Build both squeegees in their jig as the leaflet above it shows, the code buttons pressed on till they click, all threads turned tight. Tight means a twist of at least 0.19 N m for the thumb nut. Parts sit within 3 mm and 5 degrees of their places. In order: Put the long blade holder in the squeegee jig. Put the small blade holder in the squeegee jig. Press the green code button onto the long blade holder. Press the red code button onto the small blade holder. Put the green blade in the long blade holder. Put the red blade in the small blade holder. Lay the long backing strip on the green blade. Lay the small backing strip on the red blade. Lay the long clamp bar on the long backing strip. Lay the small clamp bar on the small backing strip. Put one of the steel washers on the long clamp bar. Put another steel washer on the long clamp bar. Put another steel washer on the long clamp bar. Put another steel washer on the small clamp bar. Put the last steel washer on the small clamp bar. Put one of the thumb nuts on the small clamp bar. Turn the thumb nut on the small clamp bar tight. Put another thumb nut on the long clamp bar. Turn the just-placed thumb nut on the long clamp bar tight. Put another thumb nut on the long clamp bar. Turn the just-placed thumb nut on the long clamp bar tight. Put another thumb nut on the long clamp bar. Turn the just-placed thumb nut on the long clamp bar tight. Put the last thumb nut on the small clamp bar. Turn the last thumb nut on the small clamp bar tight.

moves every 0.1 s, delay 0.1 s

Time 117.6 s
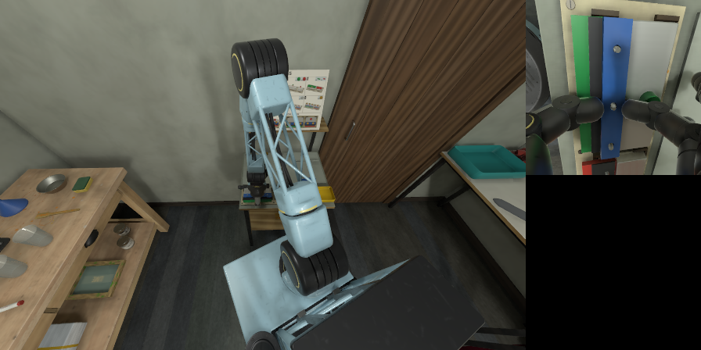C551 R497726393500598521497479598018t500478658i530595676m500519660r470594676e503544367

Rt500496500i500513493m500505500r500514493
Ri500517490r500520489
Ri500516490r500523485
Ri500513490r500515489
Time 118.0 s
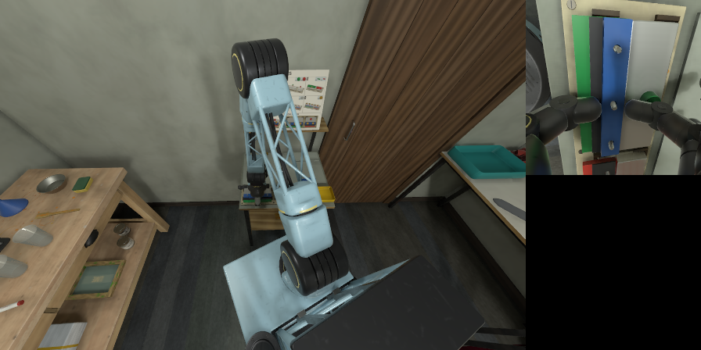C551 R497726393499598521497479598024t500475658i530606671m500523660r470605671e503544367

Ri500513490r500511491
Ri500510492r500507495
Ri500506495
Rr500502498
